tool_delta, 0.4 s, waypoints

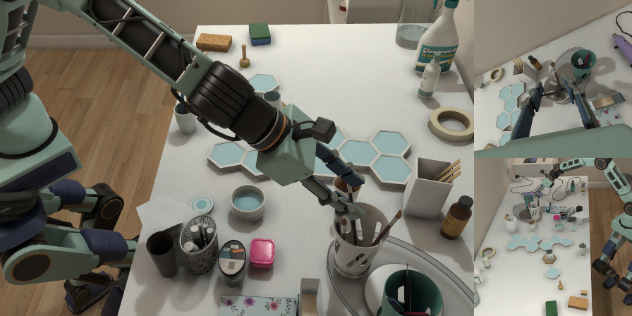R 152 553 433, 69 72 -4, -17 11 -98, 50. Camera 800, -4 73 68, 100 6 0

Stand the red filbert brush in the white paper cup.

R504504505500502500500
